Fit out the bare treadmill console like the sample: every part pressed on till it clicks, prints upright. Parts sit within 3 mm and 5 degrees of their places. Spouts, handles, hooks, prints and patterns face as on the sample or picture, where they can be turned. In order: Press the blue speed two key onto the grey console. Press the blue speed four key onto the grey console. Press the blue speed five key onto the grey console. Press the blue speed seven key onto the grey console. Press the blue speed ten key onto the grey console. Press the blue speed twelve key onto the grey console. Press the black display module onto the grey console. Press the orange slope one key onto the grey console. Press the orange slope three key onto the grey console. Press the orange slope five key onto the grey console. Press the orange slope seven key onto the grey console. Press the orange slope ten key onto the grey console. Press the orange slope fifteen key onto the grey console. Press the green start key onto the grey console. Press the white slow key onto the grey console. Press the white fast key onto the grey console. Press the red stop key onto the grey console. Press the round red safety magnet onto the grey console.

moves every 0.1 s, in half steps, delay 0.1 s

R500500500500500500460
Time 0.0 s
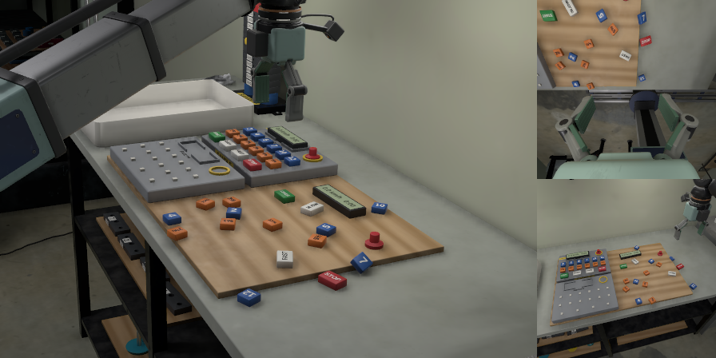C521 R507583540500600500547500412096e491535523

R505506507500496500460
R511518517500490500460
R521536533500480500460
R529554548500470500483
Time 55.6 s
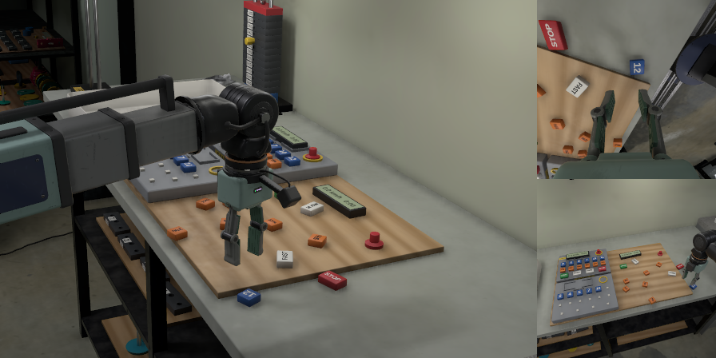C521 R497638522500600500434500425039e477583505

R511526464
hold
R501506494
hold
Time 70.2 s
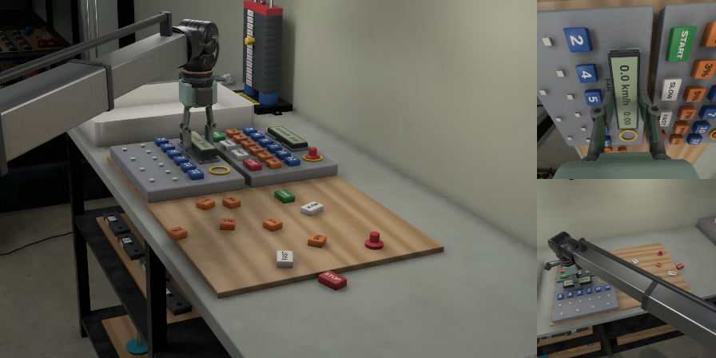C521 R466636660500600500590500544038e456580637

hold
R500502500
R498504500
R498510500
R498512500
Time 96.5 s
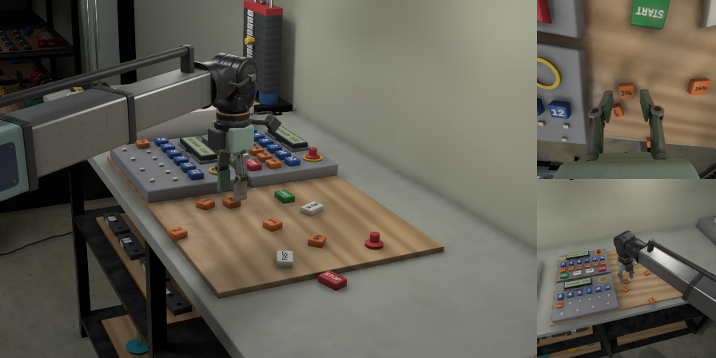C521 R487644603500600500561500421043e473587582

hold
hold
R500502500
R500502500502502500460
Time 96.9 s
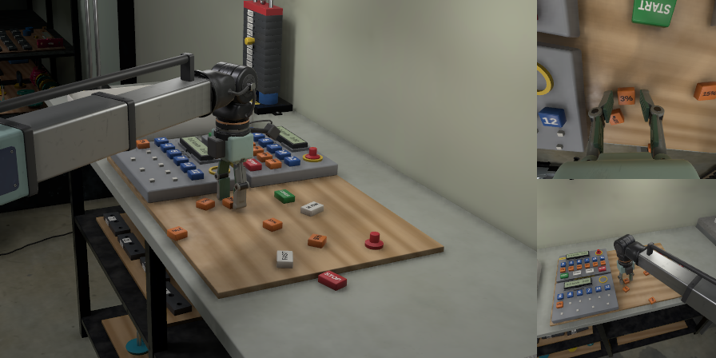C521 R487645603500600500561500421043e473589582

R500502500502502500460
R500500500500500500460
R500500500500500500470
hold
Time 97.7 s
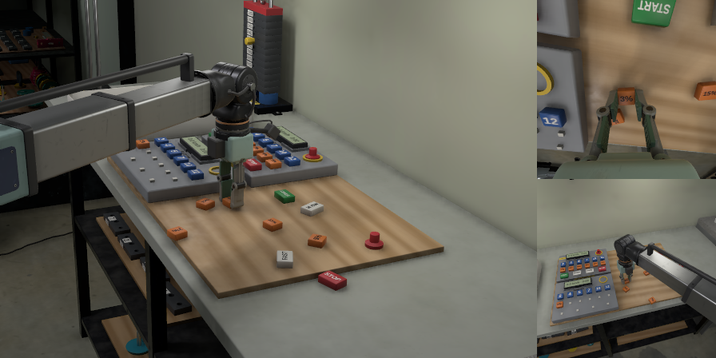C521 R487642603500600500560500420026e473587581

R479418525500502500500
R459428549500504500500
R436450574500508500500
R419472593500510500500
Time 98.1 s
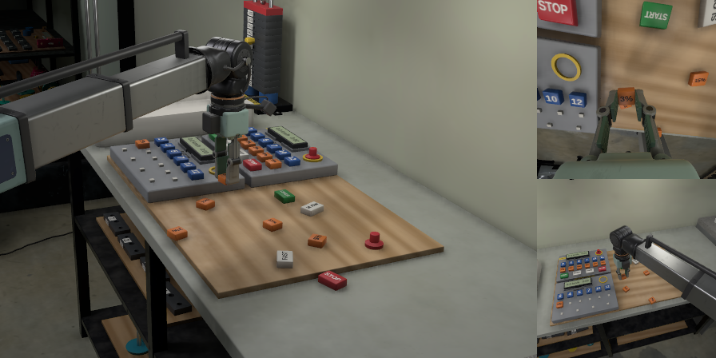C521 R480632610500600500558500419026e469577587

R410488604500510500500
R407496609500510500500
R405498609500512500500
R405500609500512500500
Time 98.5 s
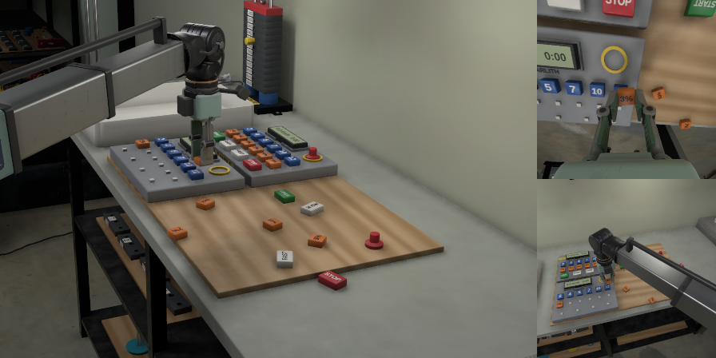C521 R467631625500600500554500416026e456576602

R405500609500512502500
R406500607500510502500
R406500607500510502500
R410500602500510500500
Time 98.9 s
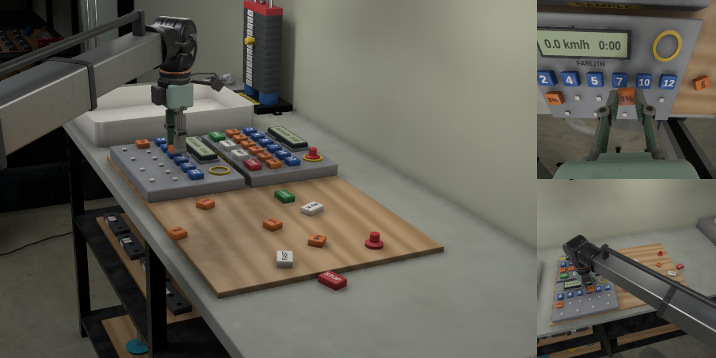C521 R452631642500600500549500413026e444576618

R417500595500510500500
R433504579502508500500
R450512558502506500500
R467516537
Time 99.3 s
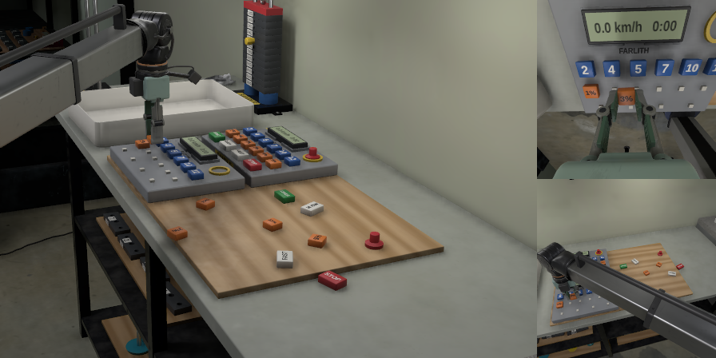C521 R441631655500600500545500410026e433576631

hold
R493506507500502500500
hold
R500500500
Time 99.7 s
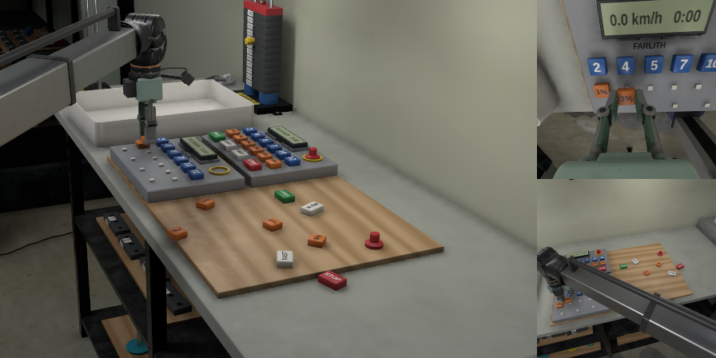C521 R438633657500600500543500410026e431577633

hold
hold
R500512500
R500522500
R500528500
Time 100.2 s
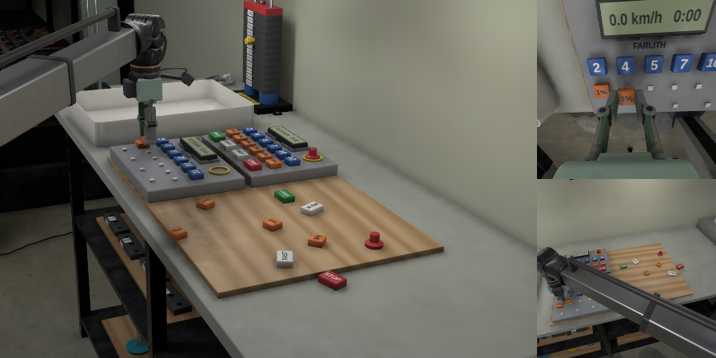C521 R438634657500600500543500410026e431579633

R500526500
R500524500
R500522500
R500522500
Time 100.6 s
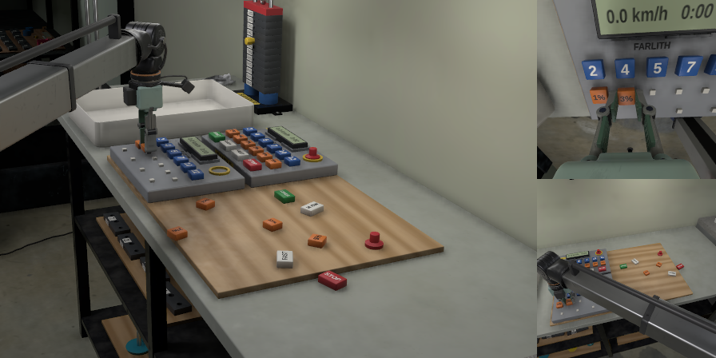C521 R438639657500600500543500410026e431582633

R500520500
R500518500
hold
hold
hold
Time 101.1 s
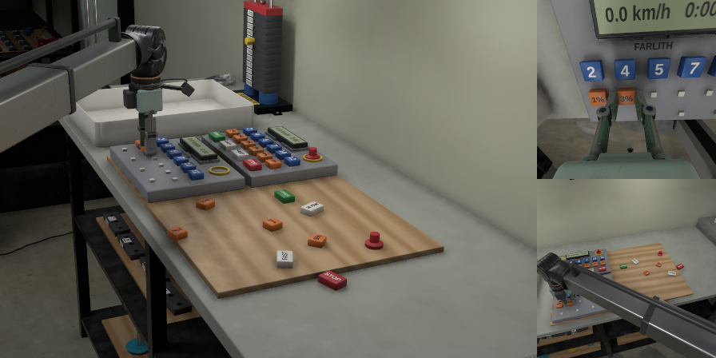C521 R438639657500600500543500410026e431583633

hold
R500508500
R500500500
R500498500
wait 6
R500500500
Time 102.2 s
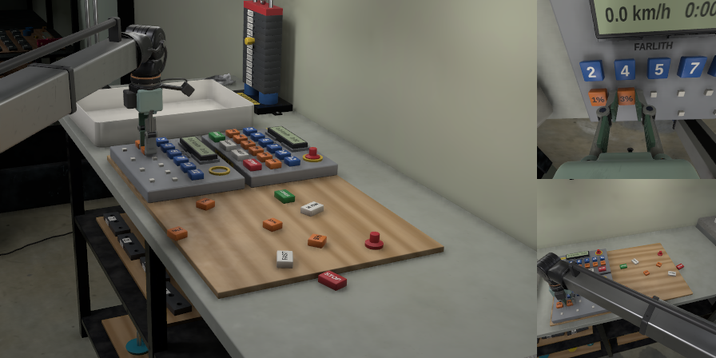C521 R438639657500600500543500410026e431583633

R500502500500500500510
R500502500500500500508
hold
hold
R500496500
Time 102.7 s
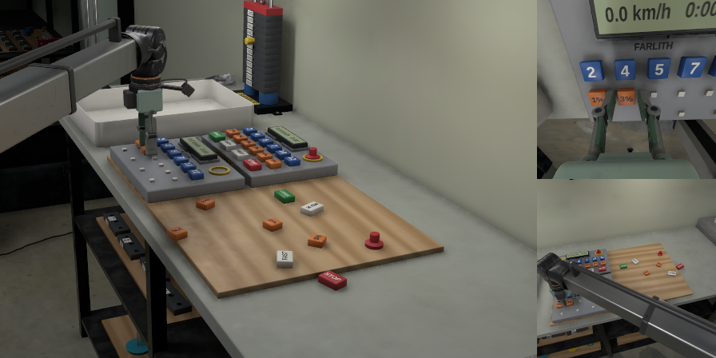C521 R438639657500600500543500410034e431583633

R500472500
R502448498
R514448484500496500500
R531466465500492500509
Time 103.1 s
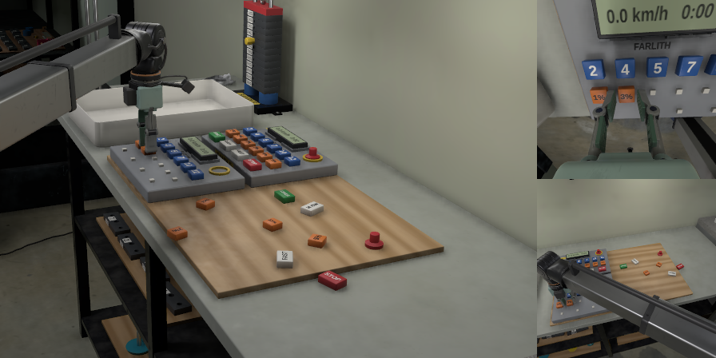C521 R438635657500600500543500410034e432578633

R557486437500486500500
R577498416500482500500
R589500402500480500500
R594500395500478500500
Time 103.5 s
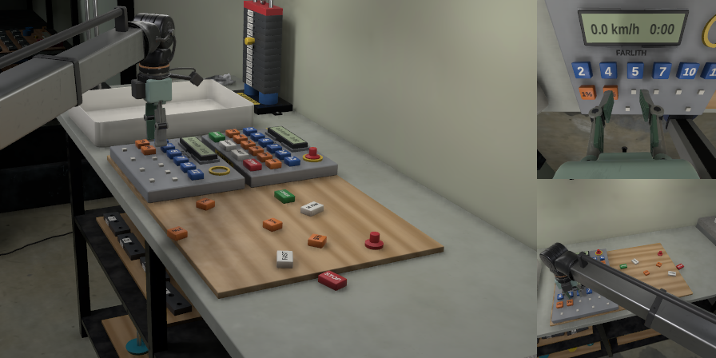C521 R449632646500600500551500414043e441576622

R596500395500478500500
R595500393500476500500
R597500393500478500500
R595500393498476500500
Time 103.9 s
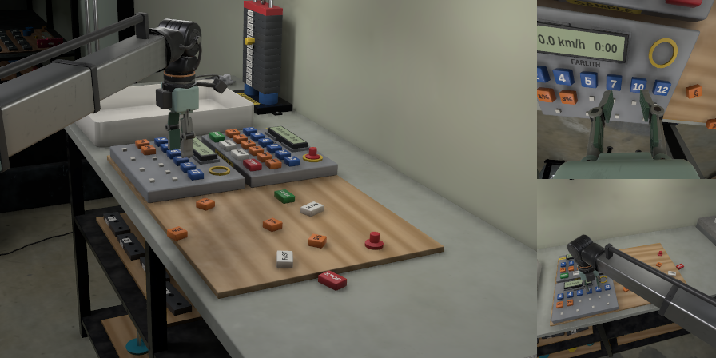C521 R464632629500600501561501421043e454576606

R595500393498478500500
R596500395498478498500
R598500395500478498500
R598500395500478498500
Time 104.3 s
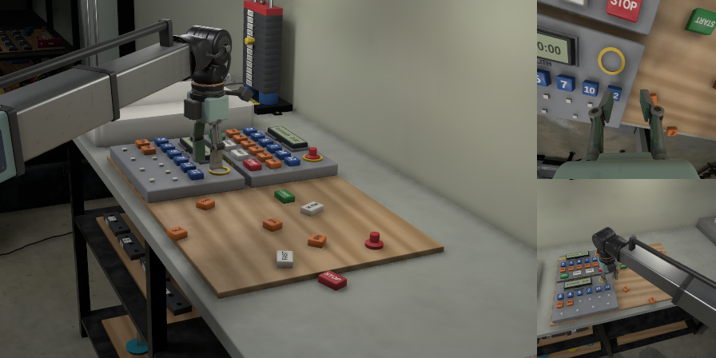C521 R478632615500600500569500428043e467577591

R597500393500476500500
R595500393500476500500
R595500393500476500500
R595500393500478500500
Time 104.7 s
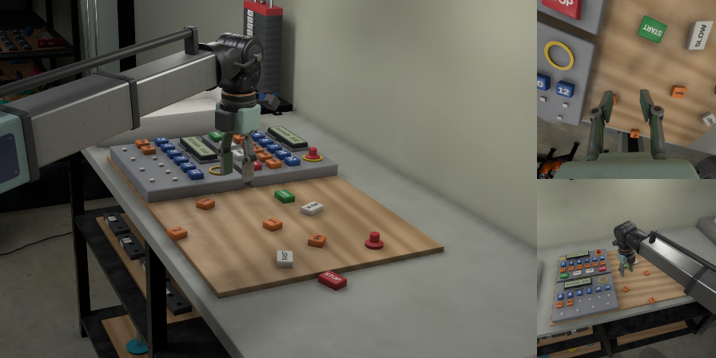C521 R493632598500600500578500438043e481577576

R596500395500478500500
R597500393500478498500
R597502393500478498500
R596508395500478498500
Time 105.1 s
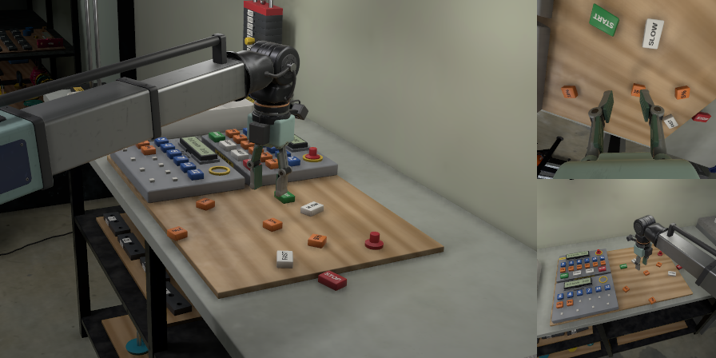C521 R511632580500600501586501449043e494577561

R587520404498478500500
R577532416498480500500
R559538435498484500500
R543536451500488500500
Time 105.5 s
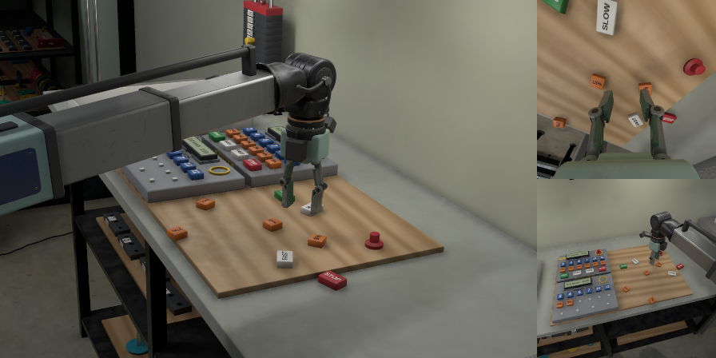C521 R523635567500600500591501458043e505580549

R524526472
R512514486
hold
hold
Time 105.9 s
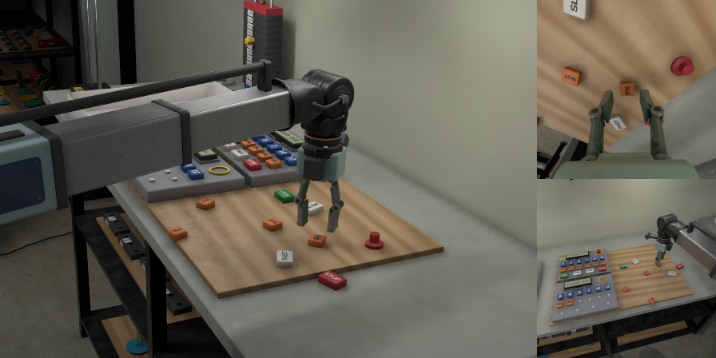C521 R527639562499600500592501462043e508583546

hold
hold
R500514500
R500526500
R500538500
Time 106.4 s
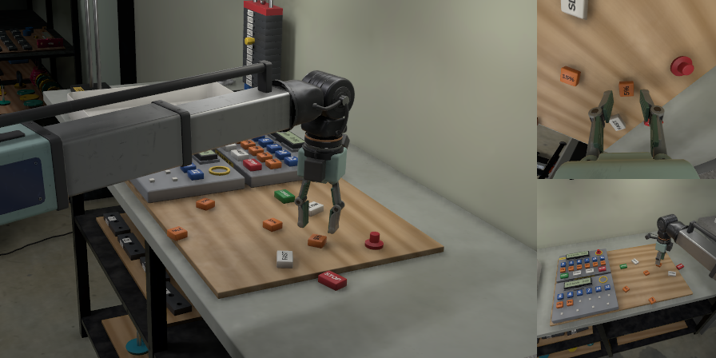C521 R527640562500600500592501462043e508584546

R500538500
R500528500
R500516500500500498460
R500506500500500498460
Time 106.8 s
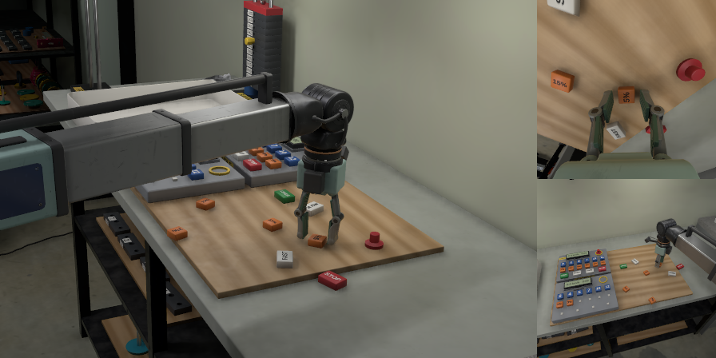C521 R527645562500600500592500462043e508589546

R500502500500500500460
hold
R500500500500500500472
hold
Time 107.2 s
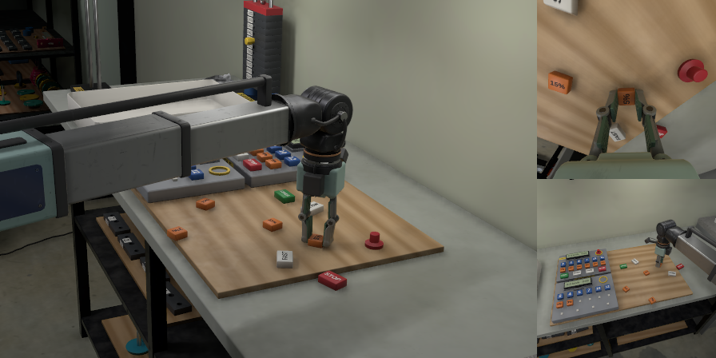C521 R527646562500600500592500462026e508589546

R500496500
R500472500
R496444503500502500500
R484422516500512500500
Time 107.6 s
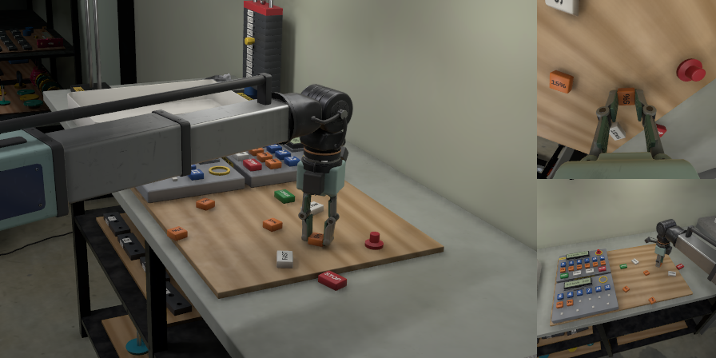C521 R527642562500600500592500461026e508586546

R466420533500526500500
R442438559500546500500
R421460582500562500500
R409482596500572502500
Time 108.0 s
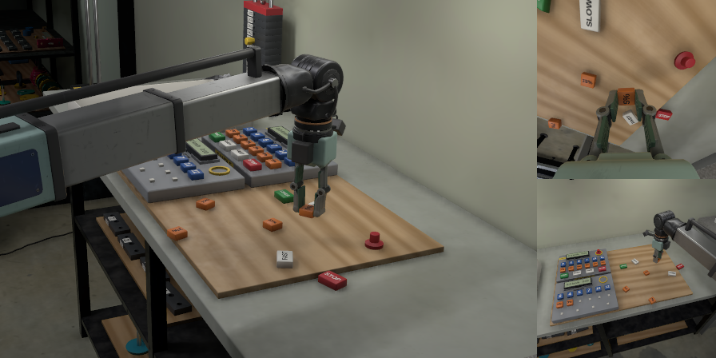C521 R520632569501600500583500444026e501577552

R402494603500576502500
R400498604500578502500
R400498604500578500500
R400500604500580500500
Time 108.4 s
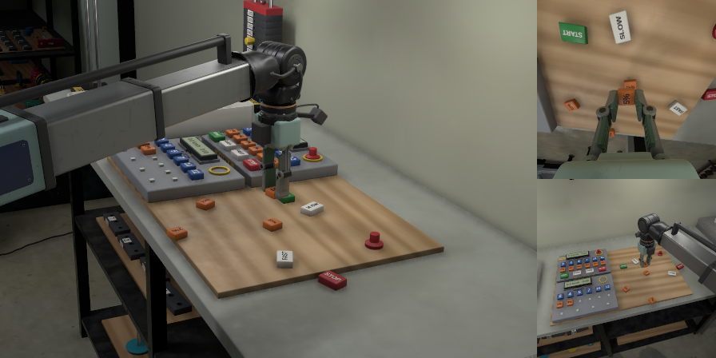C521 R502631587500600500548500413026e488576567

R400500604500580500500
R400500604502580500500
R400500604502580500500
R400500606502580500500
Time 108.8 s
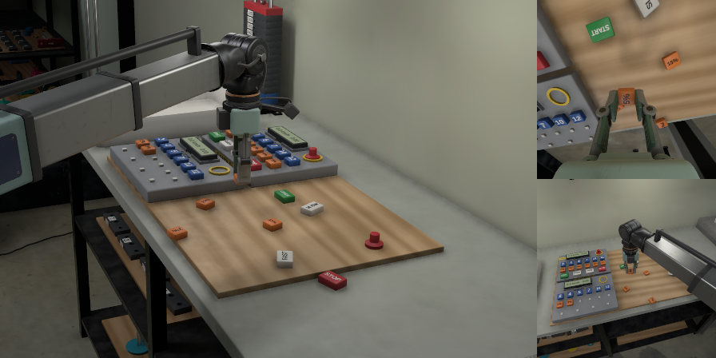C521 R488631602501600500513500401026e474576581

R400500606500580502500
R400500606500578502500
R398500604500578502500
R398500604500578500500
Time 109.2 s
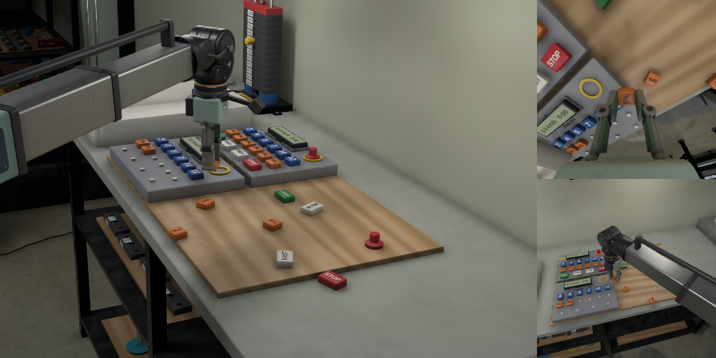C521 R472631618500600500470500405026e460576596

R400500604500580500500
R400500604500580500500
R402500603502580500500
R409500596502574500500
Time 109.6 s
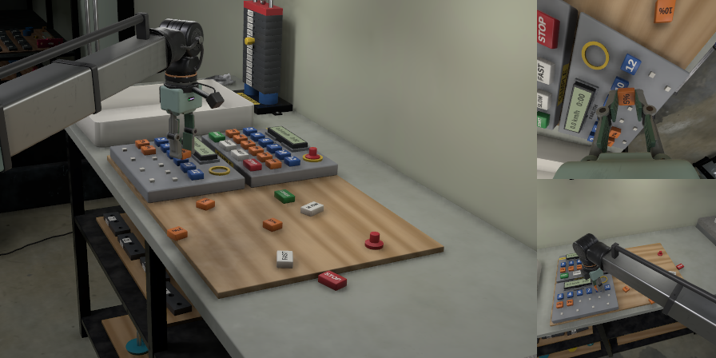C521 R456631634500600499433500426026e447576611

R419502585502568500500
R437508564500556500500
R454514545500542502500
R474514526500526502500
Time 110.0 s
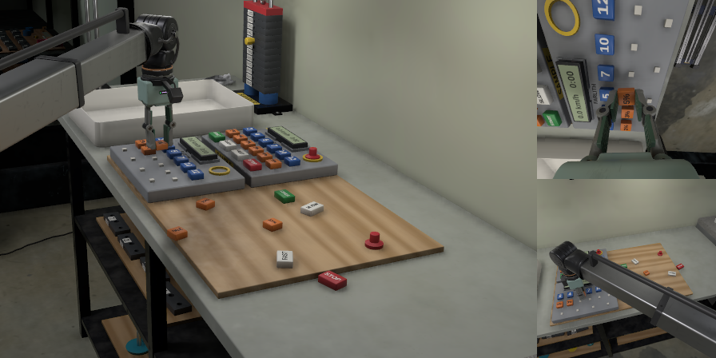C521 R445632646501600500413500452026e437576622

hold
R497504505
hold
hold
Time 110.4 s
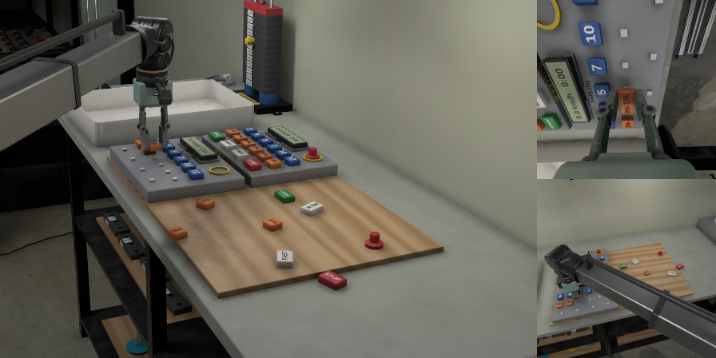C521 R443633647500600500410500457026e436577623

R500512500
R500522500
R500528500
R500526500
R500522498
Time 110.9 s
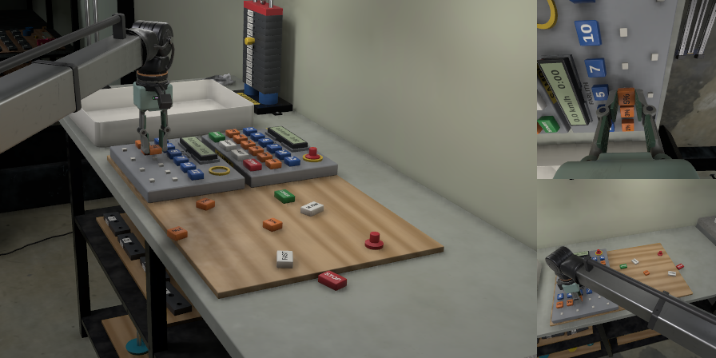C521 R443636647500600500410500457026e436581623

R500522500
R500522500
R500522500
R500518500
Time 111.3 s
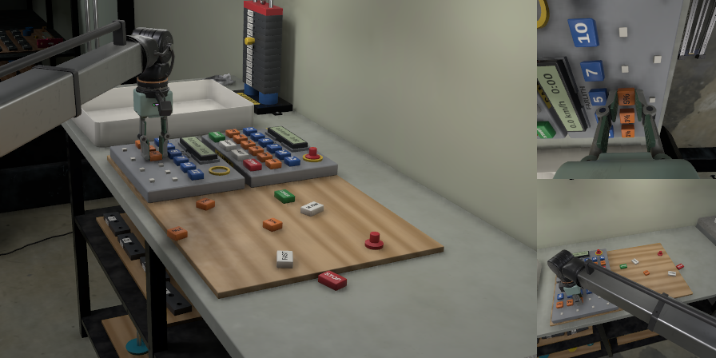C521 R443639647500600500410500457026e436583623

hold
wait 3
R500508500
R500500500
R500498500
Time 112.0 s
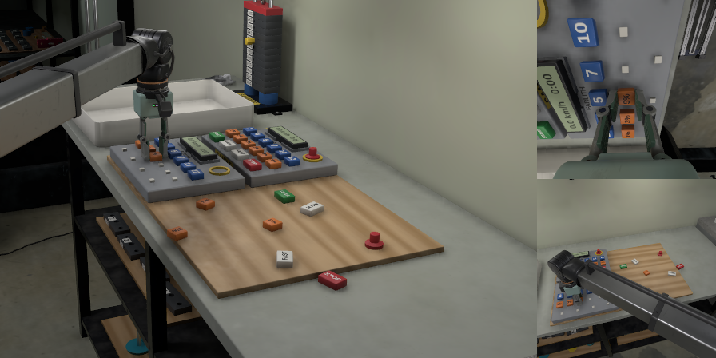C521 R443639647500600500410500457026e436583623

hold
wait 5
R500500500
R500502500500500500510
R500502500500500500508
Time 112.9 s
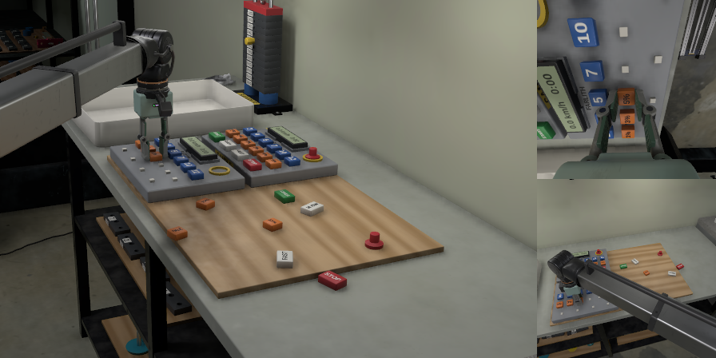C521 R443639647500600500410500457027e436583623

hold
hold
R500496500
R500472500
